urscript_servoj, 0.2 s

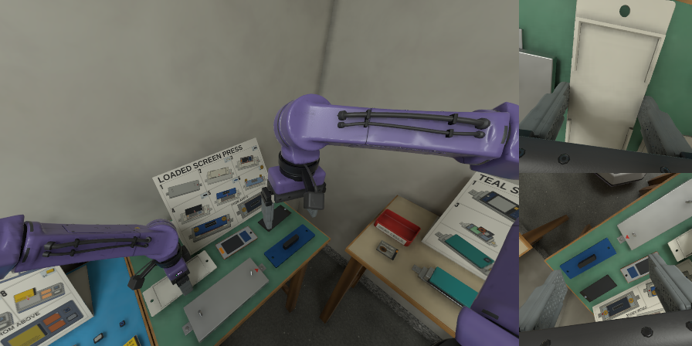R joints 151 48 56 119 -16 -106 91, 386 -176 329, 0 0 -100, 0 100 0, 94. L joints 120 18 36 104 -50 -53 8, 473 116 44, 1 0 -100, 91 41 0, 79. Torso joints 740. Base. Camera 133 -26 669, 75 -24 -62, -30 -95 0
servoj([2.6339, 0.8453, 0.9822, 2.0717, -0.2872, -1.8555, 1.5918]) # right
rq_move(0) # right
servoj([2.0977, 0.3164, 0.6365, 1.8072, -0.8641, -0.9272, 0.1484]) # left
rq_move(41) # left
set_torso([0.740])
set_base([0.000, 0.000, 0.0000])

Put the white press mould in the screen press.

servoj([2.6334, 0.8485, 0.9812, 2.0733, -0.2896, -1.8550, 1.5909]) # right
servoj([2.1747, 0.2619, 0.6929, 1.8561, -0.7865, -0.9731, 0.2231]) # left
rq_move(67) # left
set_base([0.000, 0.000, 0.0004])
